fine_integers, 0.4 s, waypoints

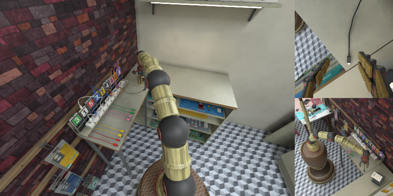R 750 -285 90, 1 -1 -100, 100 5 1, 70. Base. Camera 47 142 763, 58 -39 -72, -56 -83 0
75014,-28538,9041,21585,22711,13,6998,0,0,0

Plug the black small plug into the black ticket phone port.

74978,-28482,9114,21595,22721,12,2435,-1,4,3
